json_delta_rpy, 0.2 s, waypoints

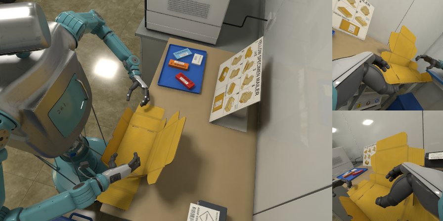R 385 -93 963, -14 85 -51, 97 22 10, 65, tips 15 7 124, 21 86 125, 4 87 125. L 318 212 903, -9 -96 -28, -100 9 0, 57, tips 15 -11 124, 21 -83 125, 4 -83 125. Base. Camera 570 -396 1843, -8 54 -84, 96 26 7

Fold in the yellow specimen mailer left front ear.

{"right": {"position": {"x": -3.0, "y": 5.7, "z": 6.6}, "rotation": {"roll": -10.9, "pitch": 1.9, "yaw": 13.9}, "grip": 0.67, "thumb": {"thumb_x": 0.1, "thumb_y": 0.0, "thumb_z": 0.0}, "index": {"index_x": 0.0, "index_y": 0.1, "index_z": 0.0}, "middle": {"middle_x": -0.6, "middle_y": 0.0, "middle_z": -0.1}}, "left": {"position": {"x": -0.3, "y": 0.3, "z": -0.3}, "grip": 0.60, "thumb": {"thumb_x": 0.1, "thumb_y": 0.1, "thumb_z": 0.0}, "index": {"index_x": 0.0, "index_y": 0.5, "index_z": -0.2}}, "base": {"forward": 0.0, "left": 0.1, "turn_left": 0.0}}
